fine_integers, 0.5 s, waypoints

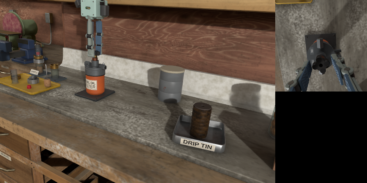R 558 348 182, 0 0 -100, 80 60 0, 48. Base. Camera 197 -452 342, 55 76 -35, 82 -57 6
55848,34825,18229,-14046,-28085,11,4768,0,0,0

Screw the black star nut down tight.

55851,34857,18233,-1290,-31383,17,4772,1,-2,0
